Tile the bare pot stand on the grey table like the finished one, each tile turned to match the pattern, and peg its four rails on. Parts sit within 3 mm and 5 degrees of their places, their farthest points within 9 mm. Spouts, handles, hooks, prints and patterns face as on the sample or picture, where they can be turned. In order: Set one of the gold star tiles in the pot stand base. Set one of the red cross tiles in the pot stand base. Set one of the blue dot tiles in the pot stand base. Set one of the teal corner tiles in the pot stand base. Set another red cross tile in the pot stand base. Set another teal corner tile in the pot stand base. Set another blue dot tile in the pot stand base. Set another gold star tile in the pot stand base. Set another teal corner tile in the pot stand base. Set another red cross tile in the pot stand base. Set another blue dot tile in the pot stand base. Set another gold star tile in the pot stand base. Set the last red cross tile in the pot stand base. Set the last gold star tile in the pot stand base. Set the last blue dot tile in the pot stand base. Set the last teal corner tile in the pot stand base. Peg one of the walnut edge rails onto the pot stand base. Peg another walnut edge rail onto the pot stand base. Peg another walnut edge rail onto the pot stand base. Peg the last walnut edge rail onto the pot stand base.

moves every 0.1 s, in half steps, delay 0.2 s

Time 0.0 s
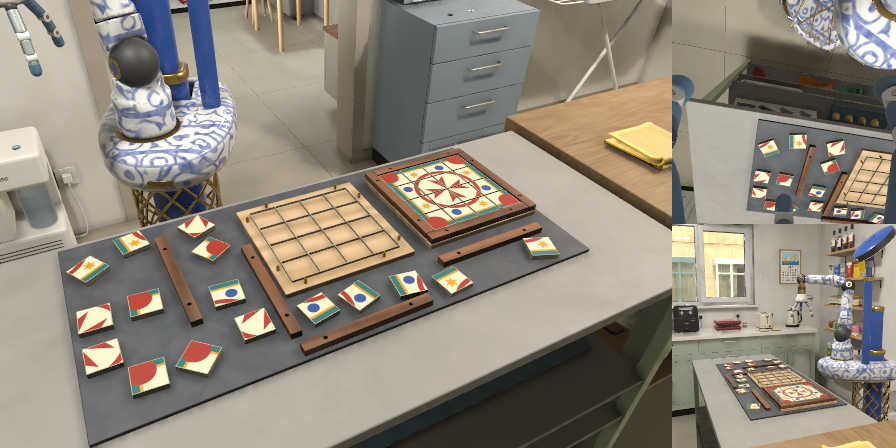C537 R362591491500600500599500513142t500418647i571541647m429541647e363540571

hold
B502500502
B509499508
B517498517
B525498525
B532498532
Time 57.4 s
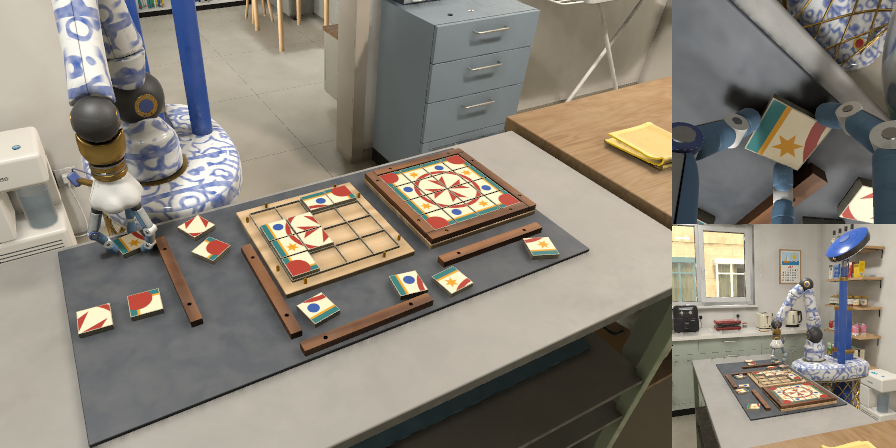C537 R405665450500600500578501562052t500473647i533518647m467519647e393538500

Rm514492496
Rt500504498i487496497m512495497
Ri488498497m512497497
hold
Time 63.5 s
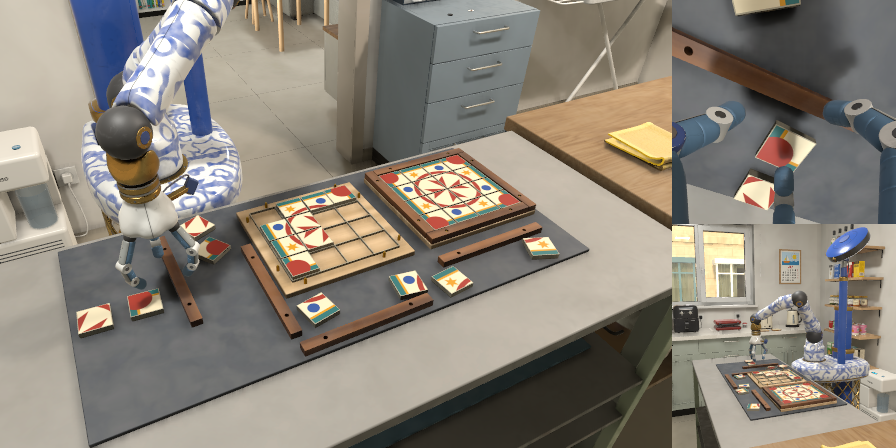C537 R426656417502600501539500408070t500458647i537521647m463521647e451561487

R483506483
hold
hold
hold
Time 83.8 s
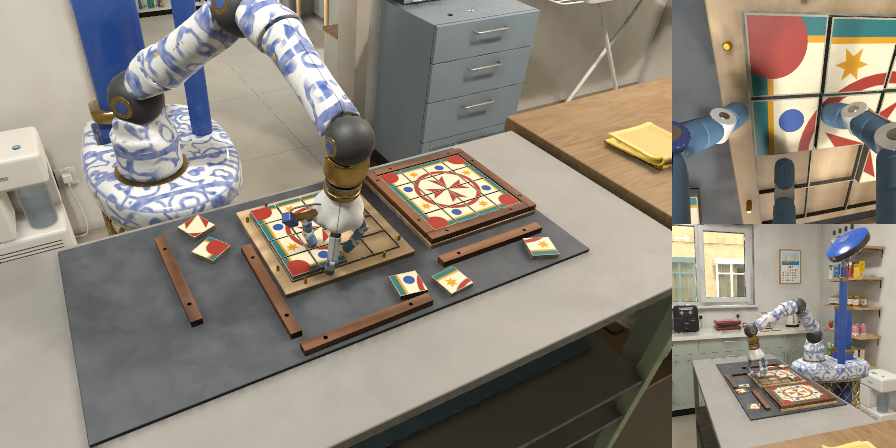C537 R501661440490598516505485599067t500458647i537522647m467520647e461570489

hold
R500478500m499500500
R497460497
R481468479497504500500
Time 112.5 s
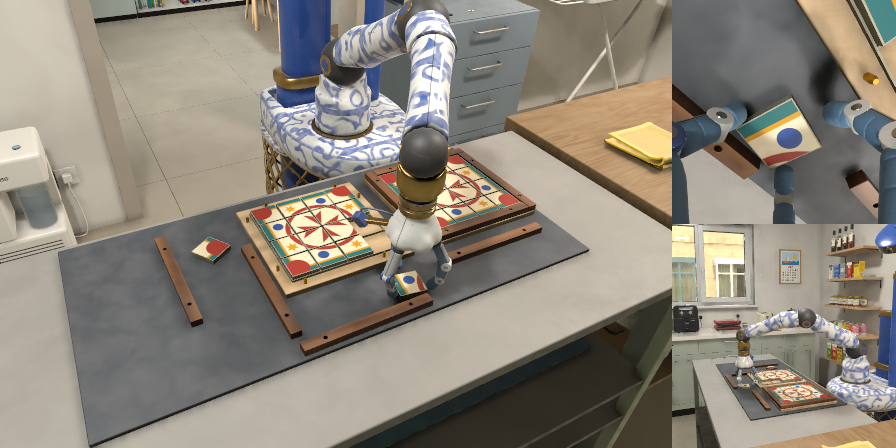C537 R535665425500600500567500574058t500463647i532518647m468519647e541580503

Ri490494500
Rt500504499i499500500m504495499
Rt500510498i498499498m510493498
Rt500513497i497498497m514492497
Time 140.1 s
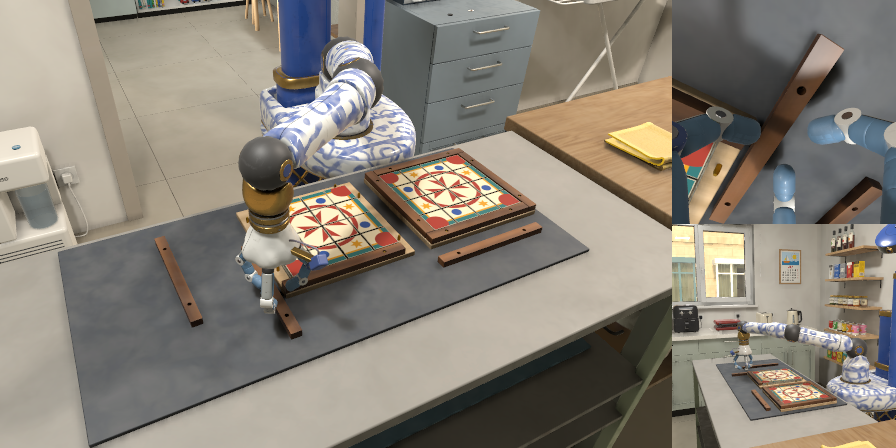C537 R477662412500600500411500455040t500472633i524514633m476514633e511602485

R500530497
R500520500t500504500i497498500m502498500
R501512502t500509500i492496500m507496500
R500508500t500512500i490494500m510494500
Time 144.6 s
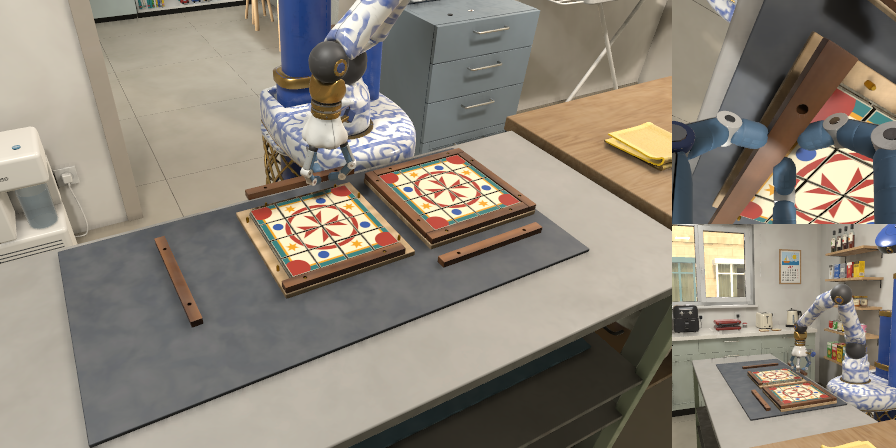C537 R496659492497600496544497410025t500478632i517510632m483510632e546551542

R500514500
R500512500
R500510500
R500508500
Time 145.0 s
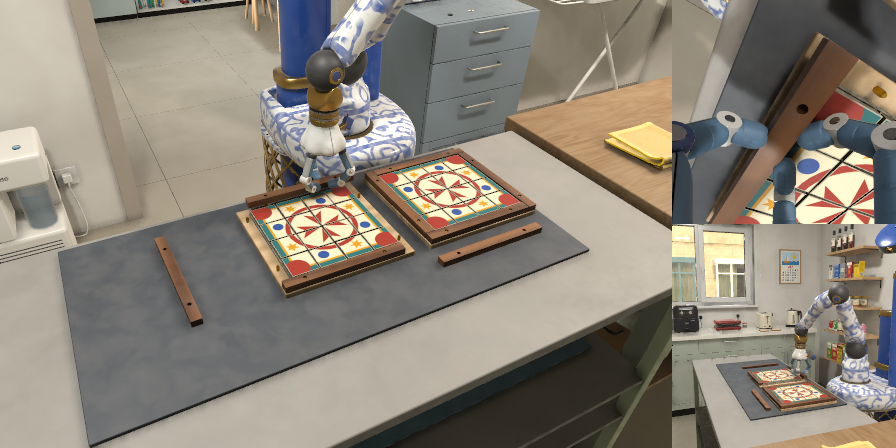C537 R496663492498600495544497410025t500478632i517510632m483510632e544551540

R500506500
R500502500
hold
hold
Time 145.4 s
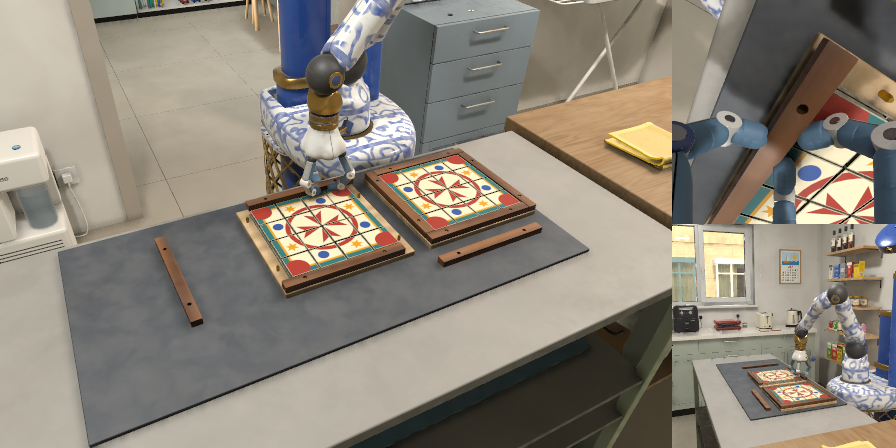C537 R496664492498600495544497410027t500477632i517510632m483511632e544551539

Rt500503498i500498499m500498499
Rt500499500i499500500m501500500
Ri501500500m499500500
Rt500498500i502501500m498501500
Rt500498500i503501500m497501500
Rt500497500i503501500m497501500
Ri503501500m497501500
R500500500499500498500t500499500i503501500
Rm498501500
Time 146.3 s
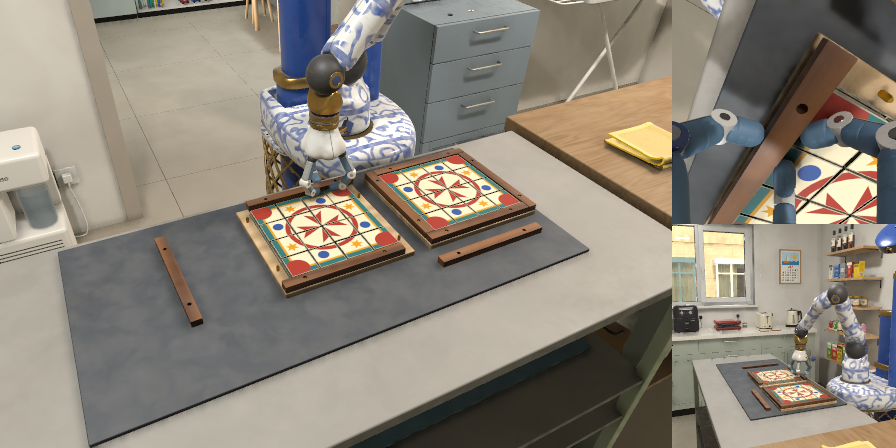C537 R496664492498600495544497410032t500474632i520512632m480512632e544551539

Ri501501501
Ri501501501
R500498500m499500501
hold
R500496500
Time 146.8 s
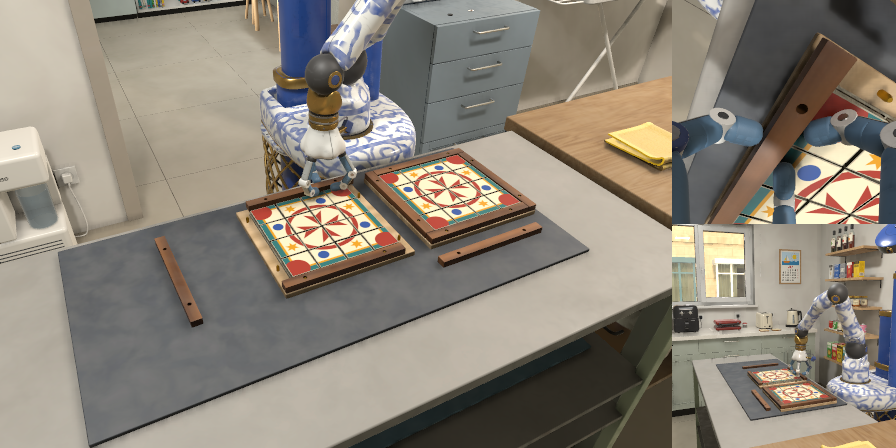C537 R496664492498600495544496410036t500474632i522513633m478513632e543551539

R500488500
R500478500
R484480500506500501500
R456490500514500501500e497516458
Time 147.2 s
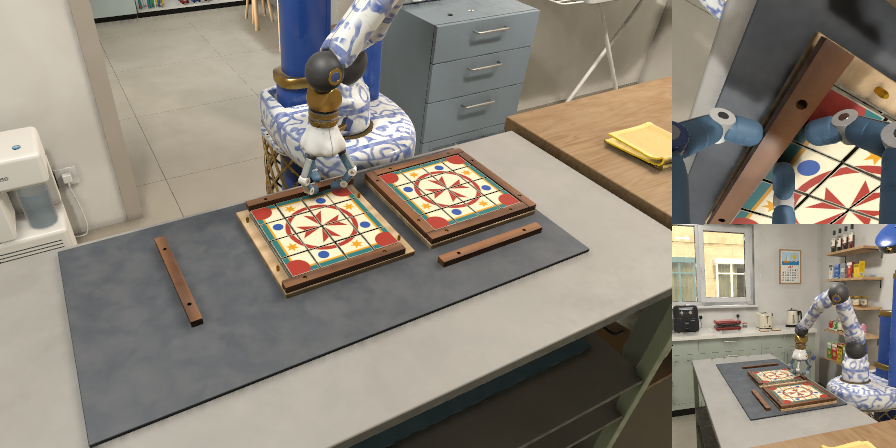C537 R495660492498600495544496410036t500474632i522513633m477513633e543550541

R446498500517500502500e492522442
R459500500514500501500
R478500502
R493500501
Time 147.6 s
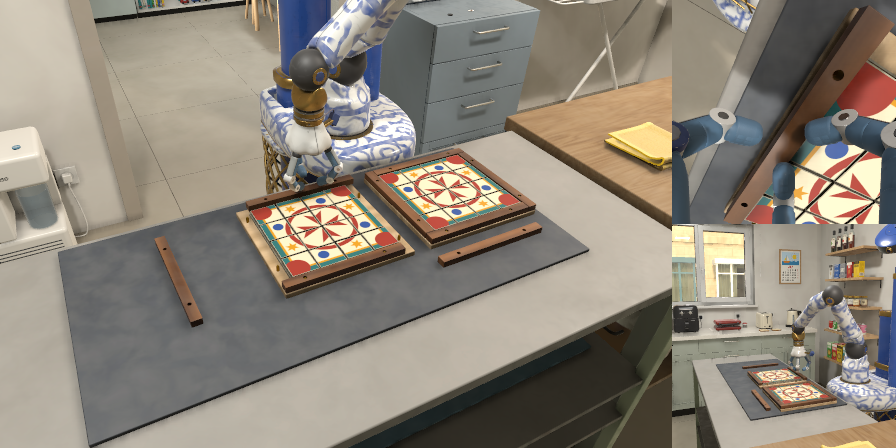C537 R486660493497600505544506410036t500474632i522513633m477513633e542553532

hold
R500500500
hold
R500504500
R499508498501500502500
R499512498
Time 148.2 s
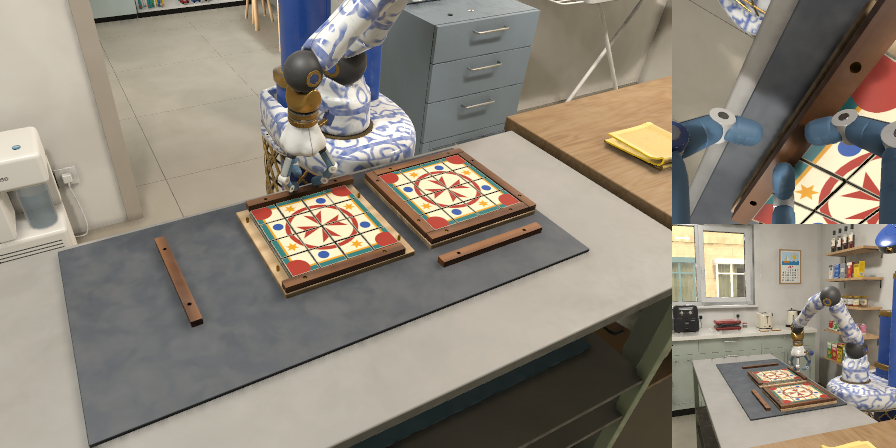C537 R485660493497600506544506411036t500474632i522513633m477513633e541554531

R499514498
R500516500
R500516500
R501512502
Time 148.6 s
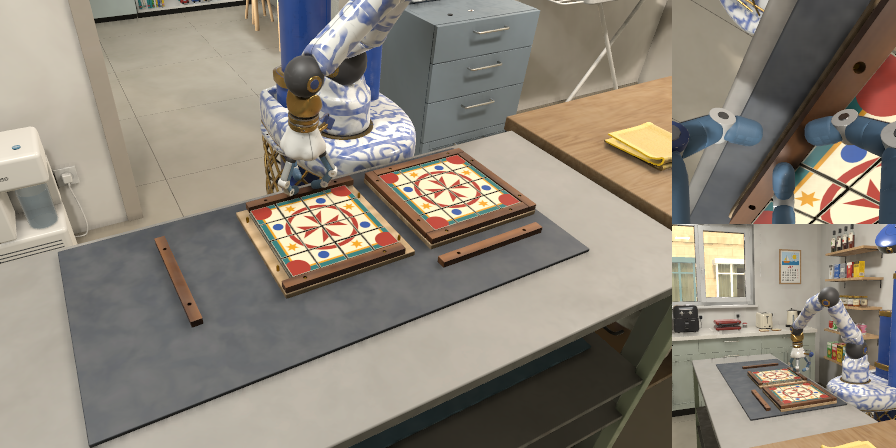C537 R485663492496600506544507411036t500474632i522513633m477513633e541555529

Rm500501501
R498506501
R498498501
R500490500i502501503m499502502
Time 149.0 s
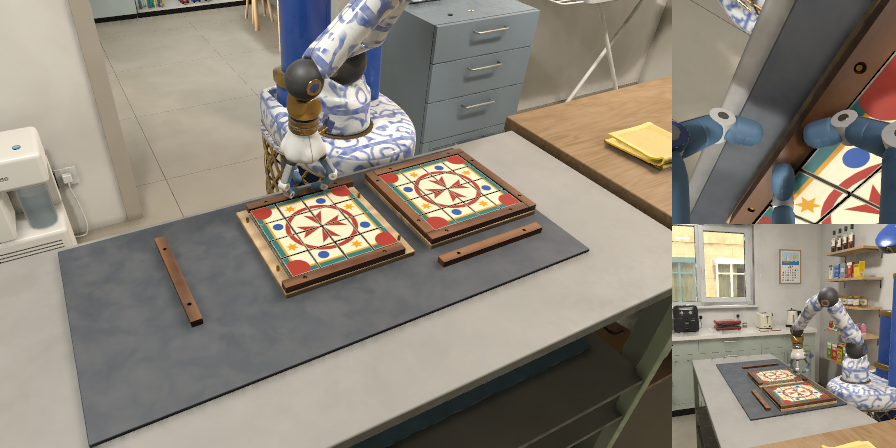C537 R485664492497600506544506410035t500474632i522512631m478512631e541555528

R500480500m499501502
R501480502i500500501m500500501
R501490502i500500499
Ri499500499m500499499
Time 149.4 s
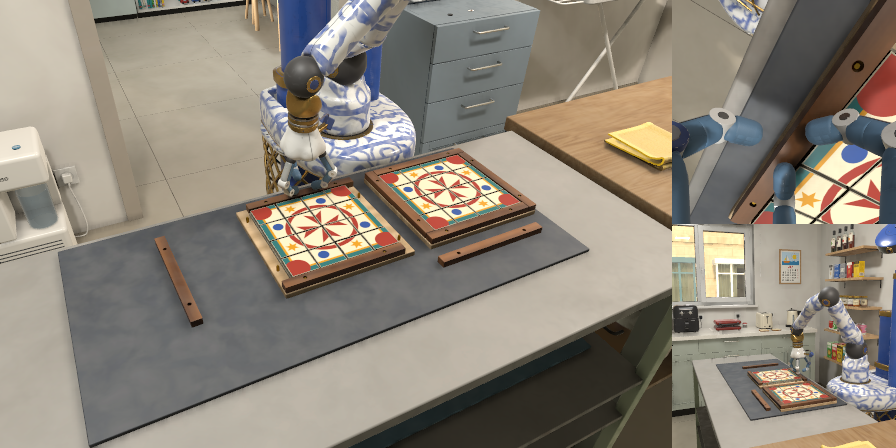C537 R485661493497600506544507410037t500474632i523513634m477514633e541554531

hold
hold
R527492489500510500500t500498500i502501500m498501500
R555488476500518500500e544516516
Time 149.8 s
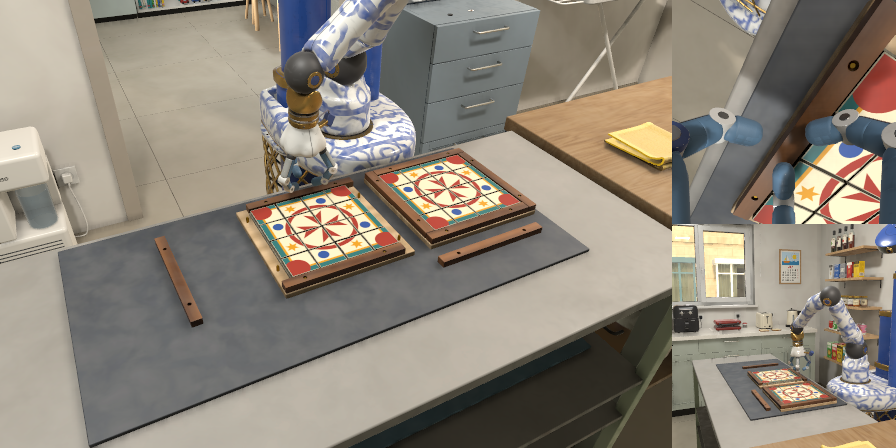C537 R485660493496600506544507411036t500474632i522513633m477513632e541553531

R586492467497526500500e562526522
R605498459496532501500e569532524
R613498455496534501500e567534526
R614500454496536498500e560538523
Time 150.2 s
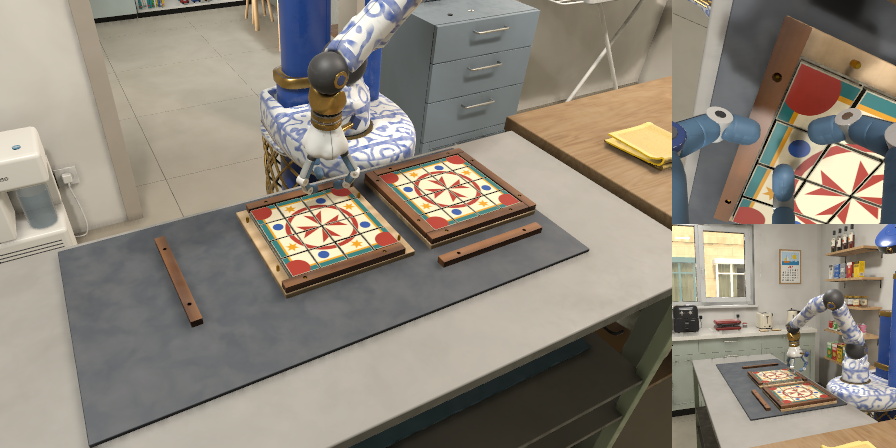C537 R503659486496600505526506404040t500472632i524514633m476514633e554559536

R613500455496536498500e553540521
R616500455496536498500e548540518
R616500455496534498500e544540513
R614500454496534498500e539542507
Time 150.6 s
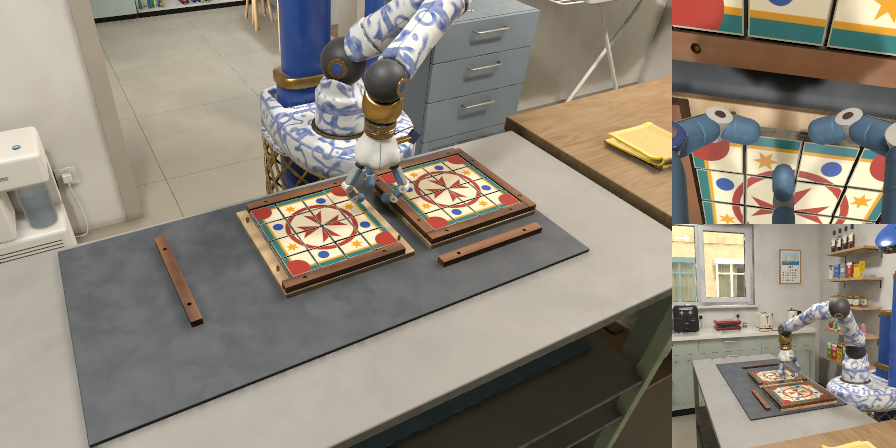C537 R528658476497600504499504400040t500472632i524514633m476514633e567568541

R614500454496536495500e534544504
R614502454496536495500
R614502454496536498500
R613500455496534498500
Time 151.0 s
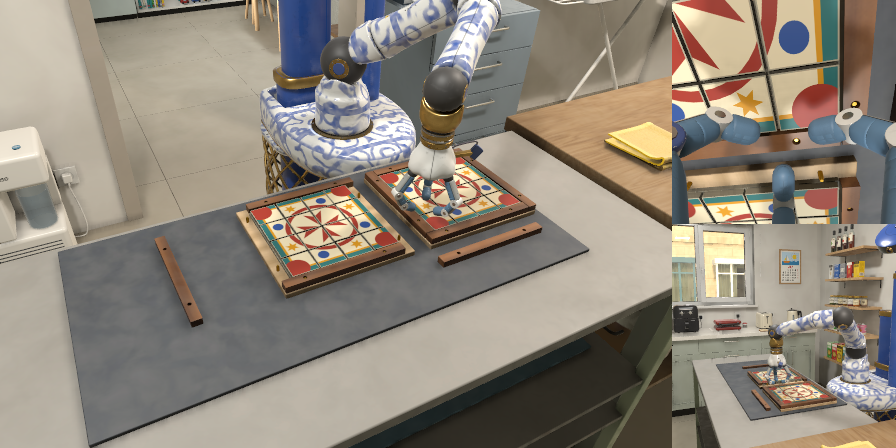C537 R553659467498600502473502404040t500472632i524514633m476514633e575578542

R604504457496532495500
R592510461496528495500e514542479
R570512472497522497500
R546512481499516498500
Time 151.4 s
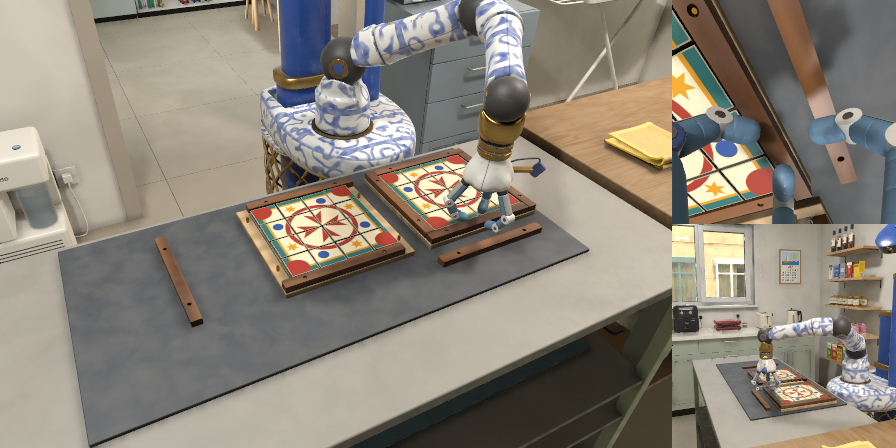C537 R578660458499600501449500414040t500472632i524514633m476514633e579587538

R521506488
R506502495
hold
R500500500499500498500
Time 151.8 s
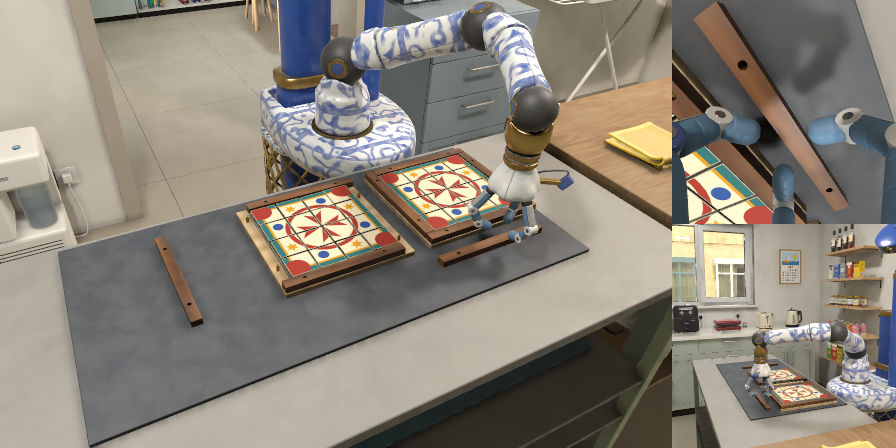C537 R583661456499600501445500417040t500472632i524514633m476514633e579590536

hold
R500502500
R498518501
R498534504
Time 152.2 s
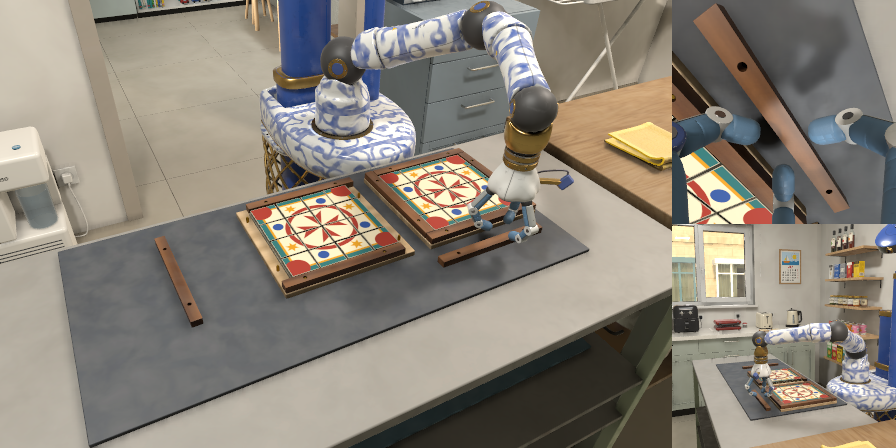C537 R583662456500600500445500417040t500472632i524514633m476514633e579590536

R498532504
R498522501t500504500i497498500m503499500
R498514501t500509501i493496500m508496500
R499512498t500511502i490494500m511494500
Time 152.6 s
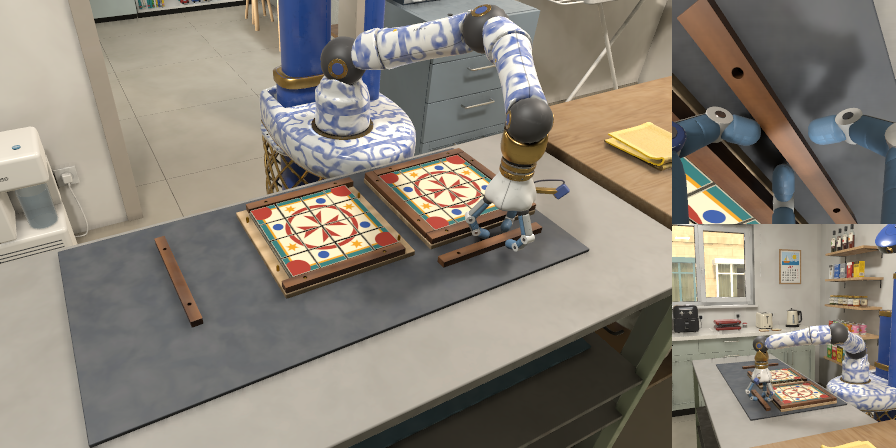C537 R583667456500600500445500417036t500475630i523513633m477513633e580592536

Ri495497500m505497500
R497510497i495497499m499501499
R497512497498500501500t500493502i497498498m503499498
Rt500493502i495497497m506498497
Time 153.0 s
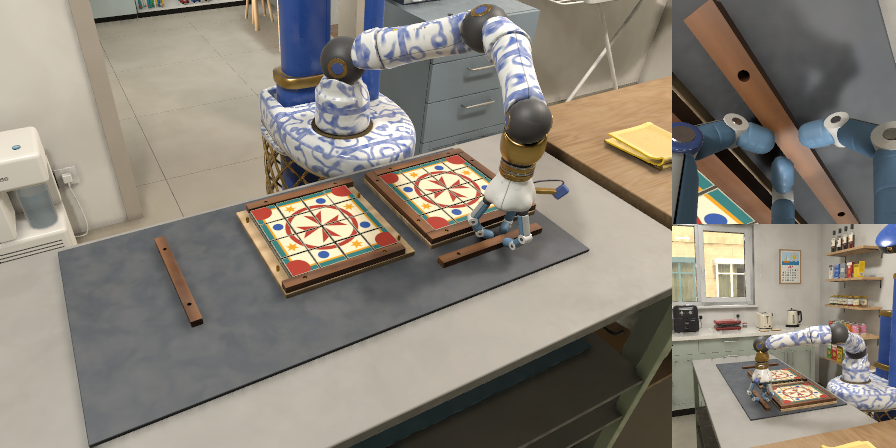C537 R583668457501600500445501417022t500485629i517510633m481509633e580592536

Ri495498497
Rt500496503i495498497m506499497
Rm506500497
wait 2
R500500500
R500490500i495499498m506500498
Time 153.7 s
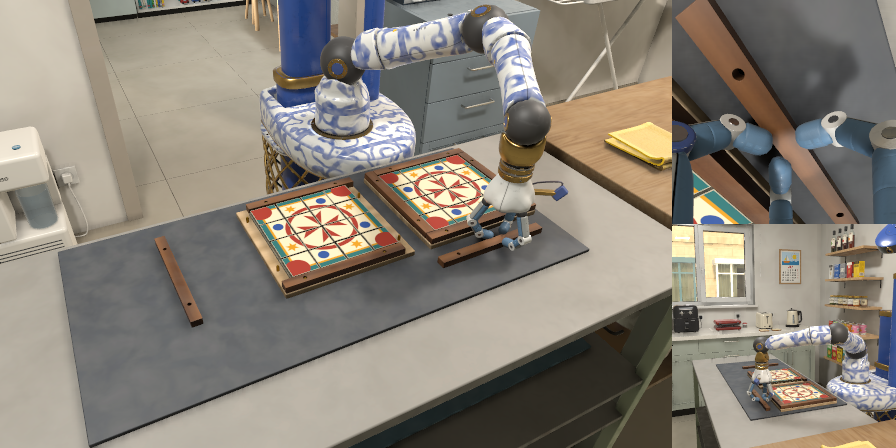C537 R582668456501600500445500417022t500482628i517508632m482507632e580592536

R500470500t500496503m505501498e500494503
R494452502500496500500i497499499m504501499
R472446510500480500500t500498501i498500499m502501499
R443450518500458500500
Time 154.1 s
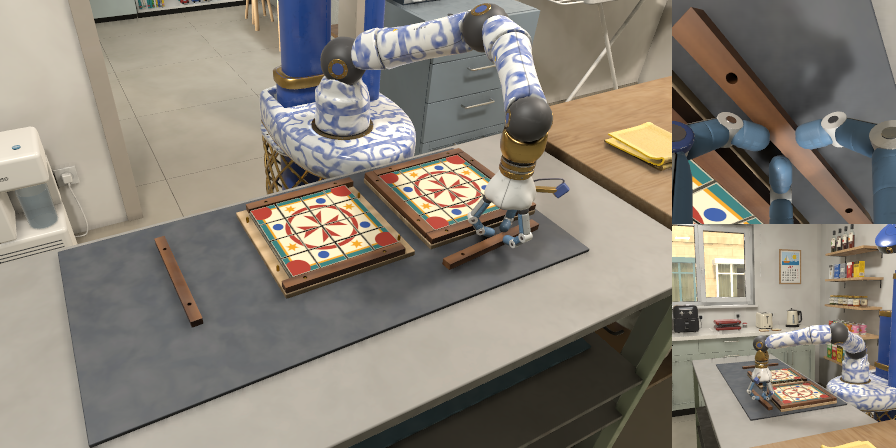C537 R582664456500600500445500416023t500478631i517508632m483507632e579590537

R413468529498436501500m502501499e479446522
R391488534498420501500e474442521
R382498539498414501500e466438515
R379500538500412503500i497500499m503500499e455436508
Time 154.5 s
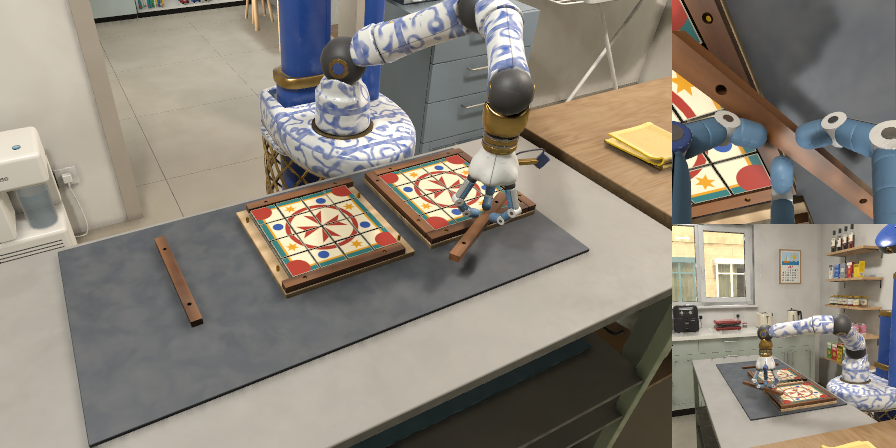C537 R565655462501600499487499401024t500477632i517509632m484508632e575578542

R381500540498412504500e446436503
R381502540498414504500t500501499i496499498e439436498
R388508536500420503500e437444492
R403516532500428503500e440456487
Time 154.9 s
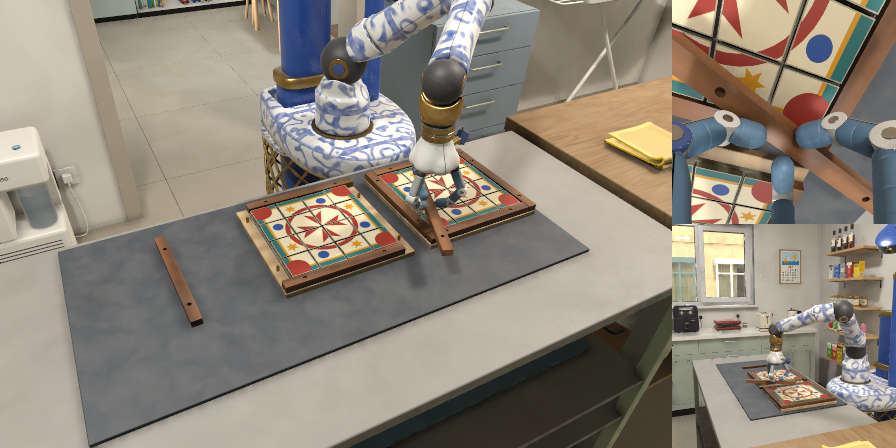C537 R539655470502600497551497414024t500477631i517509632m484508632e563563543

R426516523500444503500m504499498
R450512517500462503500
R475508507500482503500
hold
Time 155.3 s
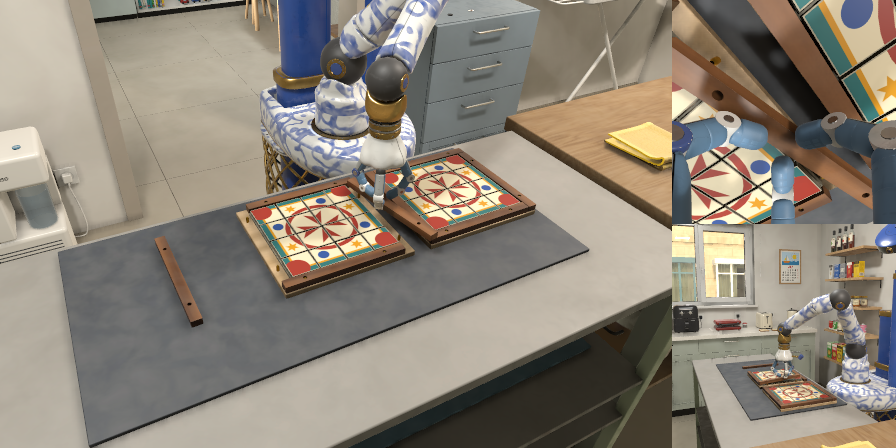C537 R523658475503600497581496441024t500478631i517508632m483508632e551555540

Rt500499501i498500499m502500499
hold
R498498501
R498492501
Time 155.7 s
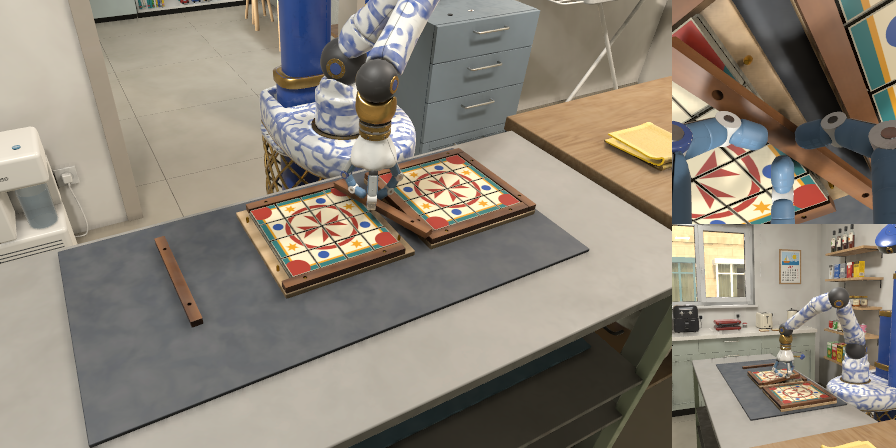C537 R521659475502600497583497445024t500478631i517508632m483508632e551555540

R495484497
R476478480
R453476461e485506466
R428484440498500501500e480518437
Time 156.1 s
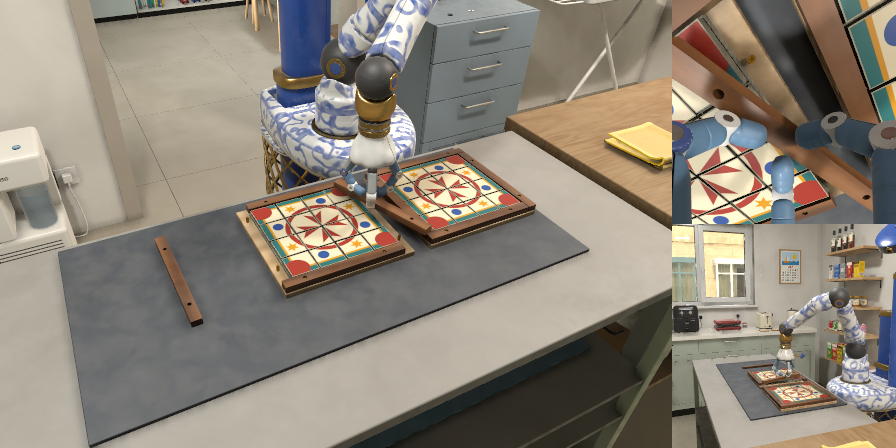C537 R520657475502600497583497445024t500477631i517508632m484508632e550554539

R410494426e468528415
R400498421498500501500e456534407
R399500420e448538411
R401500418497500503500e441542414
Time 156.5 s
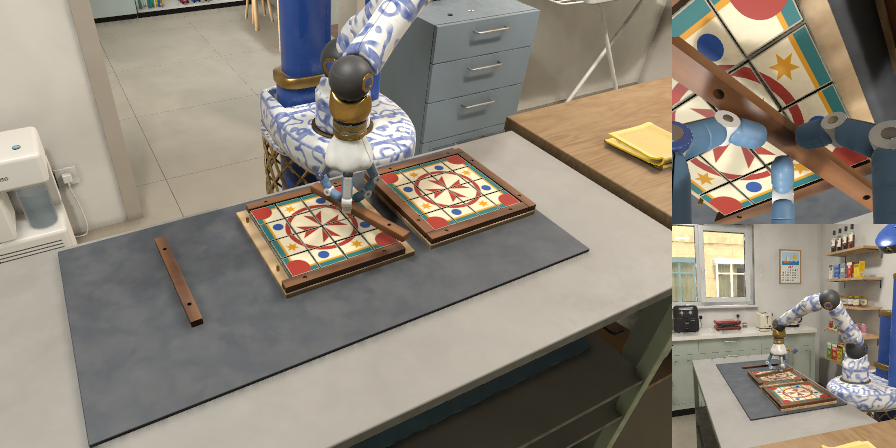C537 R503654461501600497583497445024t500477631i517508632m483508632e543560522

R401502418m503500499e435548419
R399508420i497499498m503499498e427554423
R400516421t500501500e419560429
R408524425496500501500e418562440
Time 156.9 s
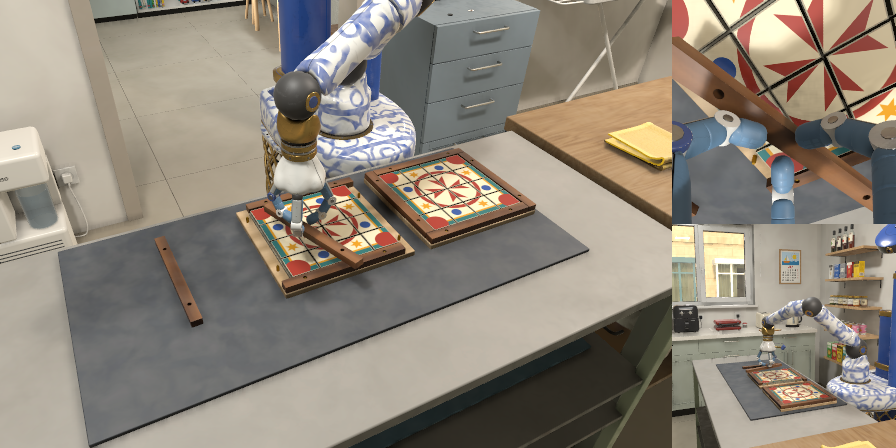C537 R482654443500600497583498445024t500477631i517508632m484508632e528571503

R420528433e423562452
R439524449
R460518466
R481520482
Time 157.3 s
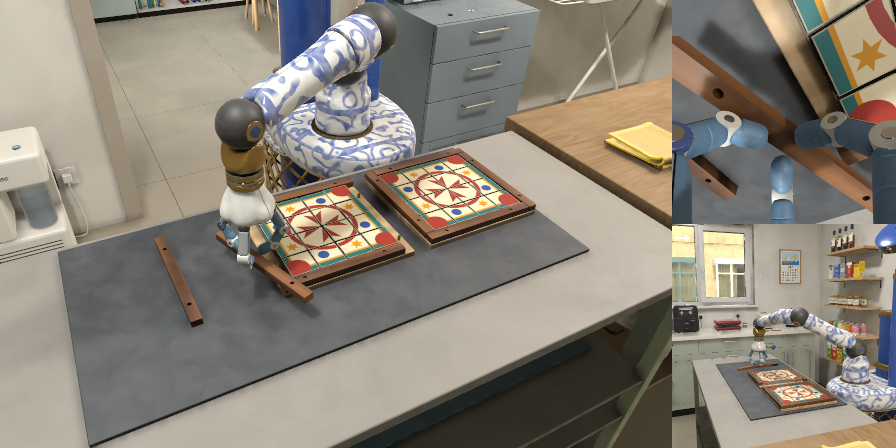C537 R463659427500600497583498445023t500478631i517508632m483508632e511585492

R495526494t500499500i497500499m503500499
R502524499i498500499m502501499
R500514500498500501500
R500508500m502500499
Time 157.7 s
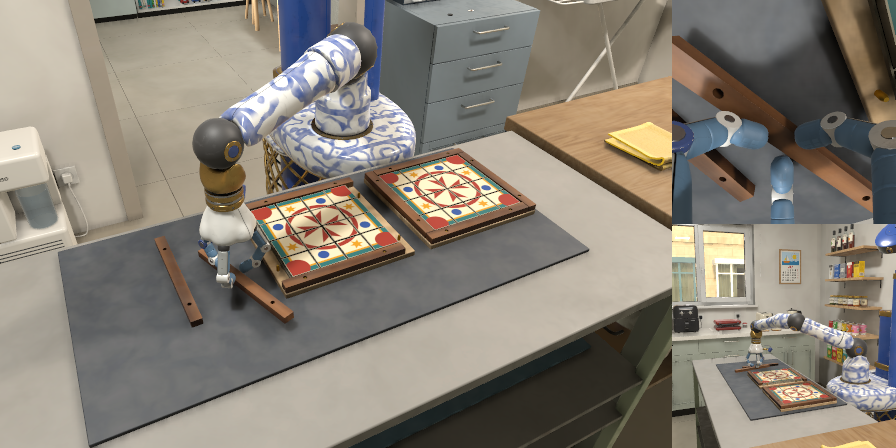C537 R459665424500600495583497445024t500478631i517508632m484508632e508588490

R500506500
hold
Rt500501500i496499499m504499499
hold
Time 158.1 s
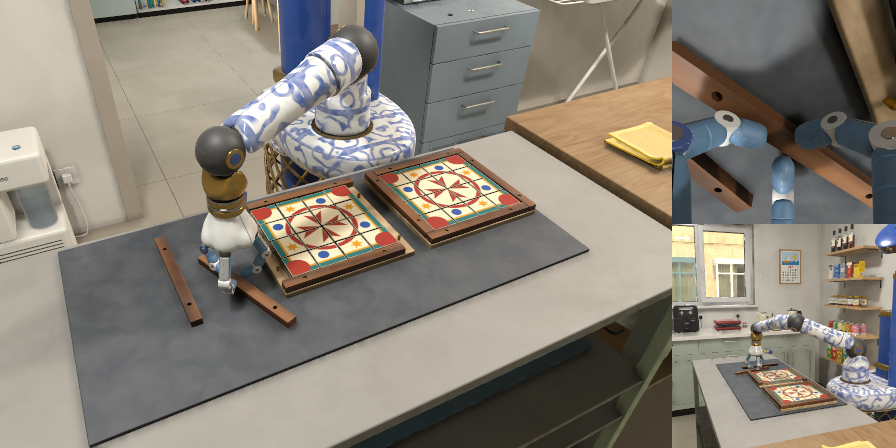C537 R459666424500600495583497445023t500477631i516508631m485508631e508589490

Rt500502501i500501501m500500501
Rt500505502i500500502m500500502
Rt500505501
Rt500500501i503502501m497502501
